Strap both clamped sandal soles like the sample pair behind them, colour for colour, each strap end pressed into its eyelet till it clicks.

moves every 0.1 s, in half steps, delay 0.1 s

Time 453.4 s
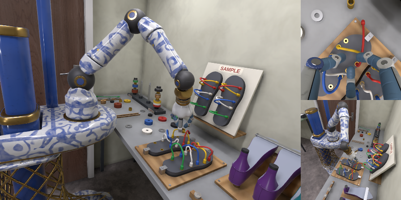C517 R542587428516592537574514434024t500480647i517510647m483510647e480478441

R511504522501448473500
R513506525500448472500
R517506527499448470500
R521508529500450469500
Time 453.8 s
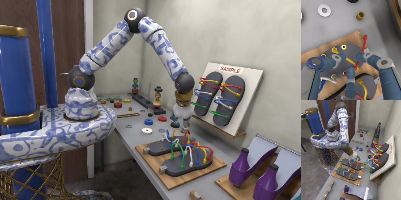C517 R544588433518588544594497467024t500480647i517510647m483510647e481478437

R525512531502454470500
R528516528500460474500
R534520529499472483500
R536520525500486490500
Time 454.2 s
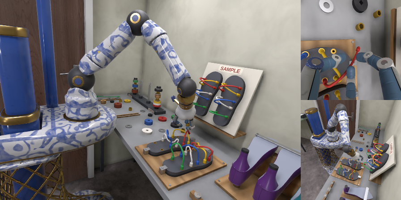C517 R550590440520584550597477500024t500480647i517510647m483510647e484481434

R524514517
hold
hold
hold
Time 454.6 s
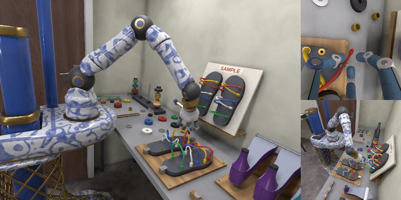C517 R555593443520584551596473506024t500480647i517510647m483510647e488484435

R505512503
R510526510e518520509
R513536513
R513538515
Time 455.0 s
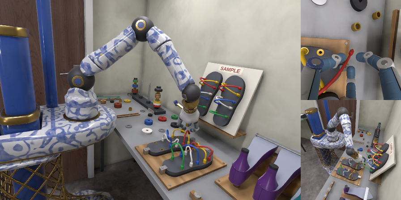C517 R556595444520583551596473506024t500480647i517510647m483510647e489486435

R510534512
R507526512499502498500
R504514507
hold
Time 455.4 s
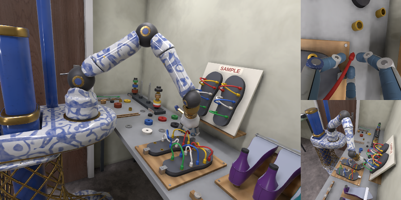C517 R558602447521584551596473506024t500480647i517510647m483510647e493491437

R500500500
hold
Rt500503500i497498500m502499500
Rt500505500i495497500m504498500
Rt500505500i495497500
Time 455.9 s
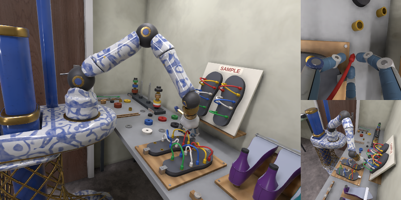C517 R558603447521584550596473505023t500481647i517510647m483510647e493491437

Rt500505500i495497499m504497500
Rt500505500i495497499m504497500
Rt500505500i495497500m504497500
Rt500505500i496497500m505498500
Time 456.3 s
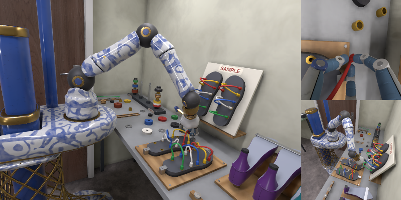C517 R558603447521584550596472505010t500488647i511506647m487507647e493491437

Rt500505500i496497500m505498500
Rt500502499i498499499m502499499
Rt500508496i490495495m509494495
Ri490494495m510494495
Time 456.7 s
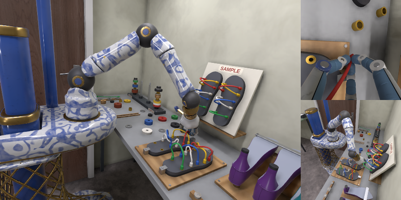C517 R558603447521584550596472505005t500490648i508505648m490506648e493491437

Ri491495495
hold
R500498500
hold
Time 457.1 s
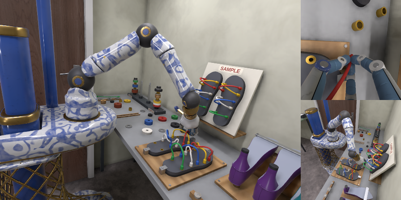C517 R558603447521584550596472505003t500490647i507504647m490505648e493491437

hold
R500496500
R496474498497500500500
R490450498493500501500
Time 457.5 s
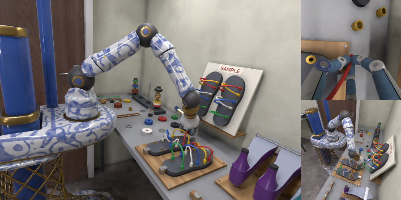C517 R558603447521584550596472505003t500490648i507504647m490505648e493491437

R479446494478500505500
R471456493465500508500
R467470491458500509500
R463482489456502510500
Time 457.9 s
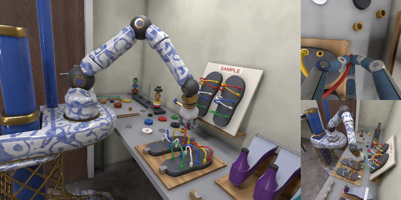C517 R554593446519590539597476509003t500490648i507504647m490505648e485483443

R463492489455502508500
R464496491455500508500
R468502493458500509500
R474508493462502508500
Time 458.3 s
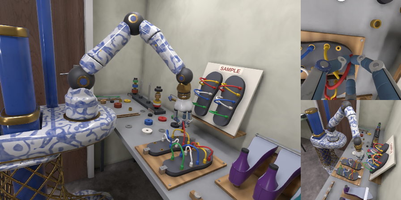C517 R546591443514599510598485514003t500490648i507504647m490505648e476479456

R481516495469502507500
R487518497478500505500e496528552
R493514498487500503500e499520534
hold
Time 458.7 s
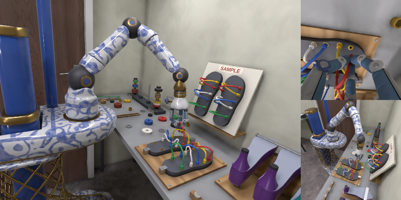C517 R542593441509599488598493516003t500490648i507504647m490505648e474483468

hold
hold
R501508502500500503500
R500518503501500504500
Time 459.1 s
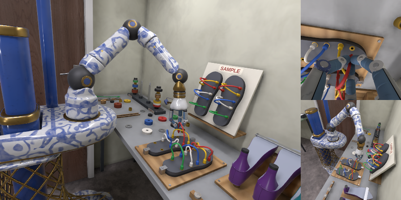C517 R542594441509599486599494516003t500490648i507504647m490505648e474484470

R500522503501502507500
R498520504502502506500
R501518502
R505514496
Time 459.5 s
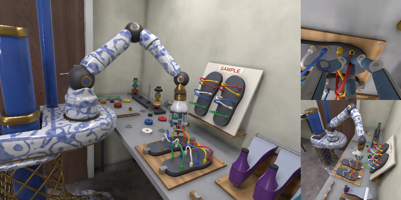C517 R541598442505599486599498515003t500490648i507504647m490505648e477487470

R505512493
R503510495
R500512497
R500514500
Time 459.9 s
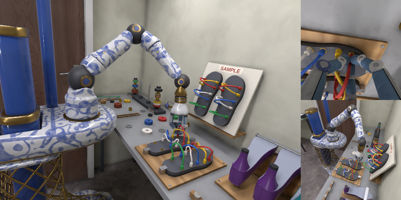C517 R542600441504599487599498515003t500490648i507503647m490505648e479488470

R500512500499500493500
R499510498499500486500
R500510497500500482500
R500512497500500482500
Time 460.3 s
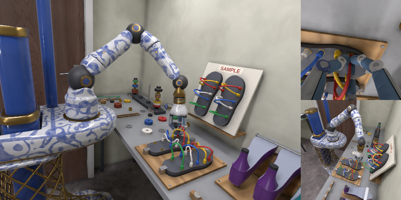C517 R542602441509599486599493515003t500490647i507503647m490506647e478487470

R500526497500500487500
R502540499
R503540497
hold
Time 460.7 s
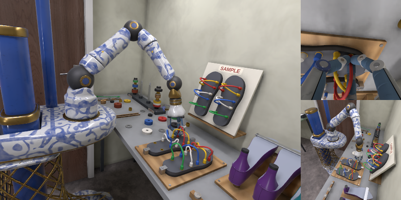C517 R542603441519597487597483515003t500491646i507504646m490507647e476485469

hold
R503516497
R500496500500500500500t500502499i496497499m505495497
R500470500t500495500i503501500m499498498
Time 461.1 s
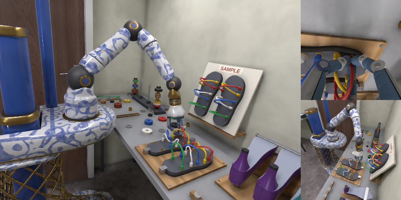C517 R542603441519597487597483515003t500492646i507505646m490508647e476485469

R497440503t500490500i508504500m494501499
R486412514500498503500t500490500i509505500m494503499e444462507
R471408531499494506500m494503500e434460508
R455426552500484513500i503502501m496502500e436462503
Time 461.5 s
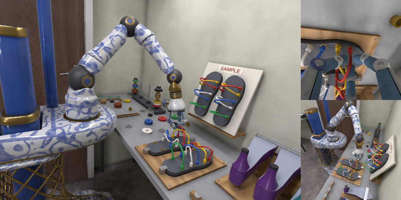C517 R541592442518597487597484516016t500483646i513507646m486508647e469480468

R440448569504476520500t500500501m499501500e446468497
R432470578505472522500t500501500e455478498
R429482584505474522500m501499500e458482499
R426492584505476519500m501499500
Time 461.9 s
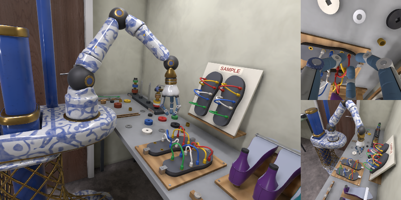C517 R529580455509599491595494530022t500481647i516509647m483510647e456473468

R426496584505476519500
R425498585507478518500
R427498585505480516500
R426500584507480515500
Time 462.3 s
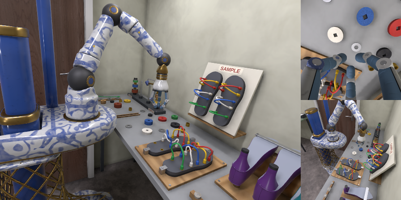C517 R514579473498600495589504545021t500482646i516509647m484509647e449470468

R426500584507480515500e474498509
R426500584509482514500
R426500586507484512500
R426500584507484512500
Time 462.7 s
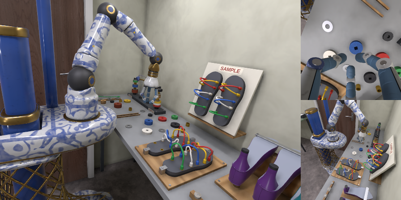C517 R499579491489599499581510557021t500482646i516509647m484509646e443469469

R426500584509484514500
R426500584510484512500
R427500585509484511500
R426500584509484511500e482510525
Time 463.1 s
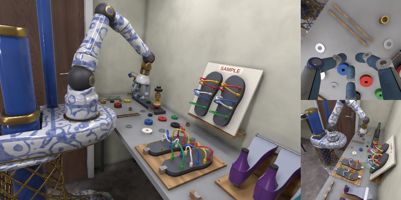C517 R483579508481598502573513567021t500482646i516509647m484509646e440470472

R426500584509484511500
R426502584512484511500
R428500582512484511500
R428500582512484511500
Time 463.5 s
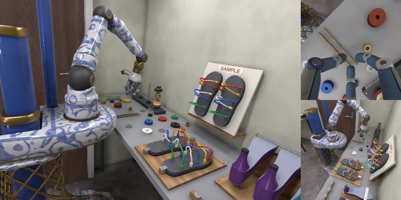C517 R468579526473596505564514576021t500482646i516509647m484509646e436472477

R429500584512484511500
R428502582512486511500e487524534
R428500582512484511500
R426500584513484510500
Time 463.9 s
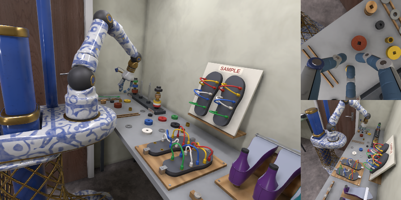C517 R452579544465593508554512584021t500482646i516509647m484509646e434476483

R429500584513484510500
R429502584514484511500
R427502585517482512500
R429502584519482513500
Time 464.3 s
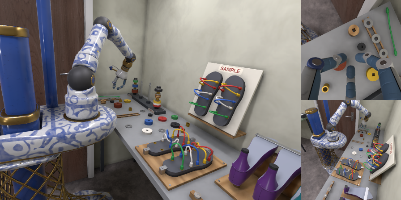C517 R437579561458590511542509590021t500482646i516509647m484509646e432482490

R431502583520482512500e494546541
R429506584521480514500
R429508584524478514500
R430512585528476516500
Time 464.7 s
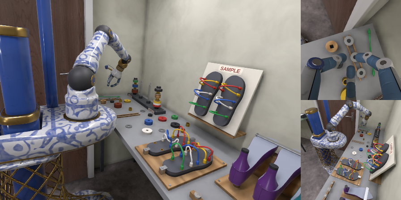C517 R421579579448584515528500596021t500482646i516509647m484509646e431492499

R434520580531476516500
R438540576536474519500
R448558566541472518500
R465578546540474517500
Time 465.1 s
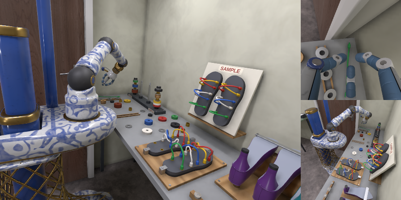C517 R407583596436574521511482598021t500482646i516509647m484509646e434508508

R483584527533480515500
R496578511520490509500
R501564504e504546507
R503536500
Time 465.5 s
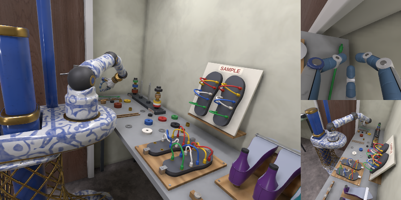C517 R401599603426562525499462592021t500482646i516509647m484509646e438526513

R502514499
hold
hold
R490510503
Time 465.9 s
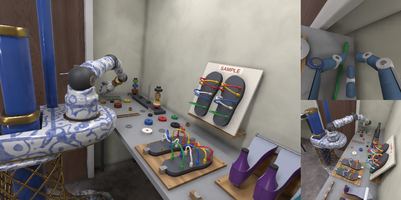C517 R401604602426562526500461592021t500482646i516509647m484509646e438529514

R481520505
R475528507500502500500
R477528506
R481526505503502500500
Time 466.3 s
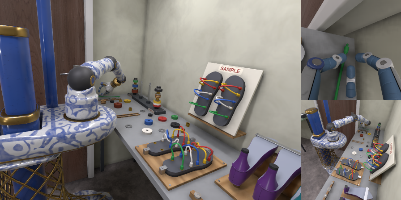C517 R398607603426562526500461592021t500482646i516509647m484509646e436533514

R485522504503502500500
R491514502
R496504501
Rt500498501
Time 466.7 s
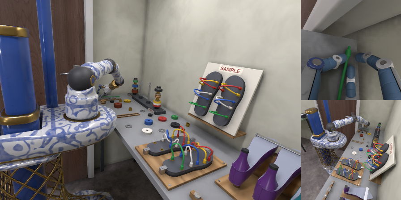C517 R395612604426561528501460592020t500483646i516509647m484509646e435536515

hold
Rt500500501i497498500m502499500
Rt500503501i495497500m504498500
R500504500t500503501
R500504500t500504500i495497499m504498500
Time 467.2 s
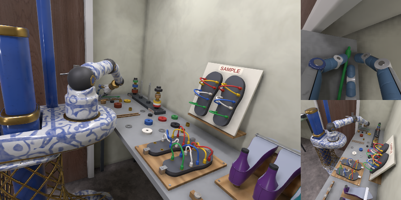C517 R395612604426561528501460592014t500485646i513508647m486508647e435536515

R500504500t500504500i495497499m504497500
R500504500t500504500i495497500m504497500
R500504500t500504500m505497500
Rt500504500i496497500m505497499
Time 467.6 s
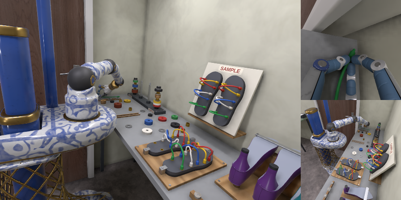C517 R395612604426561528501460592005t500490646i508505647m490506647e435537515

R500498500t500505500i495497500m505496499
R499474498t500505500i495497500m502498499
R500440497499502498500t500507499i494496499
R507408489497504497500t500508498
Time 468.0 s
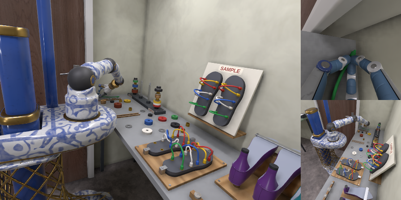C517 R394609604426561528501460592002t500492648i505504648m490507649e435535515

R514396479498510494500t500509495i489493493m511491493
R524398463496522488500t500523485i472482476m528481478e483352454
R533408445490532482500t500534473i461476456m540474459
R543426426486538480500t500537469i459474449m542473452
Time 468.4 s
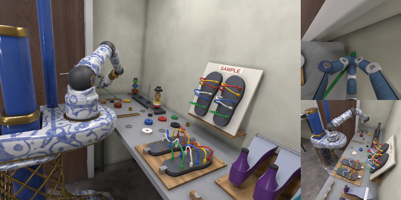C517 R398589599434566535510462592000t500494647i503504648m492507648e434511509

R553444416486538480500t500536470m541474453
R557460409485536481500
R558470406485532484500
R559478405485530484500
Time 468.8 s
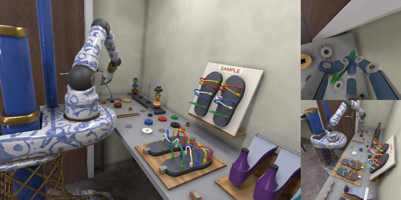C517 R409579581454577543530468590000t500495647i503504648m493506647e429484492

R562484405484530487500
R562488405486528489500
R563492407486526489500e485460435
R564494404484524490500
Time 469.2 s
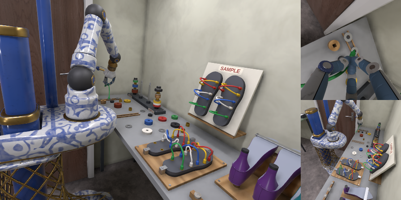C517 R422575562470585544546473585000t500495647i503504648m493506647e428471476

R561494407485524491500
R563496407485524491500
R566498404485522494500
R565498406485522494500
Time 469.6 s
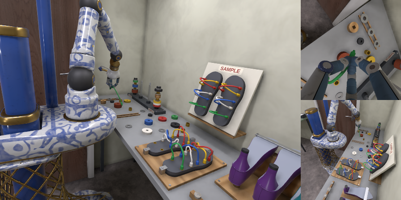C517 R435574542482590540558477578000t500495647i503504648m493506647e427464462

R565498406485522494500
R565498406485522494500
R565498406485520494500
R565498406486520496500
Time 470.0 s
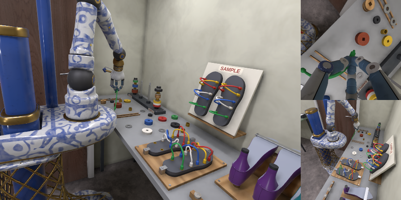C517 R448574522490594534569482570000t500495647i503504648m493506647e429460449

R566500404486522496500
R566500404485522497500
R566500404485522497500
R568500406485520497500
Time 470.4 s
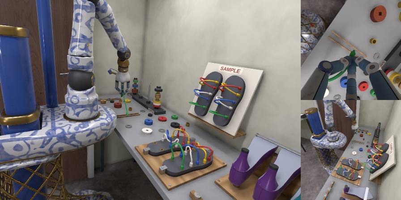C517 R461574502496596527579487560000t500495647i503504648m493506647e431458436

R568500406483522495500
R568500406483522498500
R568500406483524498500
R568500403482524500500
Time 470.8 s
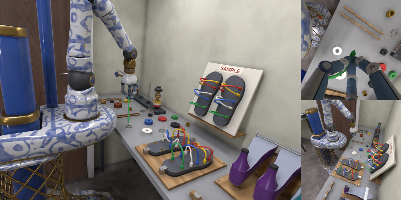C517 R474574482499598518587491549000t500495647i503504648m493506647e431458428

R568500403482526500500
R569500405482526500500
R569500405480528501500
R569500405478530502500
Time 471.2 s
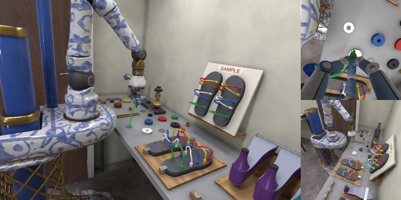C517 R487574462501600507594497533000t500495647i503504648m493506647e432458428

R569502405478532505500
R571506403477534506500e549514592
R569510405475536507500e565524607
R567518409474534509500
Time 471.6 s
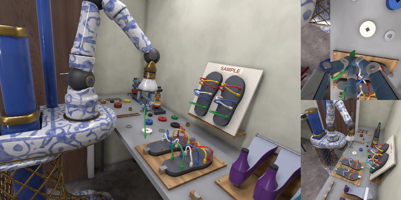C517 R500575442496600494599505511000t500495647i503504648m493506647e439459440

R563530413473528512500
R553550429473516514500
R539564447475506513500
R523568468484500508500
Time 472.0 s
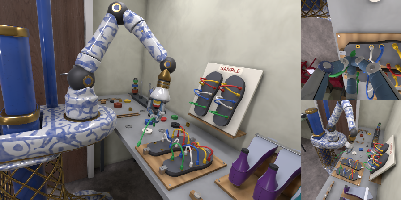C517 R511583426484596478599515492000t500495647i503504648m493506647e458469459

R511558486
R503534495
R502514499499500498500
R500502500
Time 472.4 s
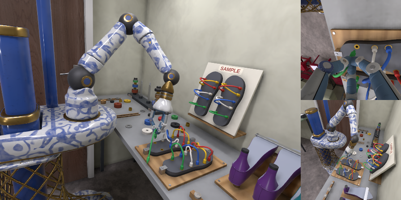C517 R513592422482595473598517492000t500495647i503504648m493506647e470478465

hold
hold
hold
hold
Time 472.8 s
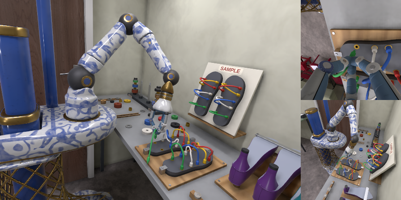C517 R513593422482594473598516492000t500495647i503504648m493506647e470479465

R499512506491498495500
R499524508484498490500
R499524508486498493500
R500516500
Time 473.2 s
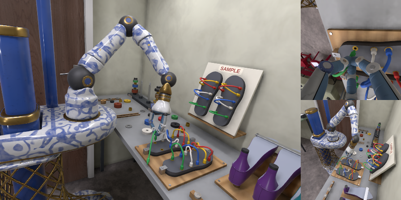C517 R513596423486593466599512492000t500495647i503504648m493506647e469480469

R500512497
R500512497
R500516500
R500518500502500499500t500535472i460475452m540475456
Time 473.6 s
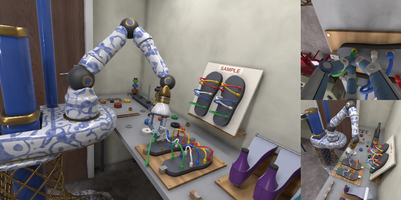C517 R513598423486593465599512492000t500495647i503504648m493506647e470482471

R500516500512500496500t500534473i461475454m539475457
R500512500521500494500t500532475i462476458m538476461
R500512500526500491500t500530477i464476461m536477464
R498512501524500491500t500527481i467478467m533479470
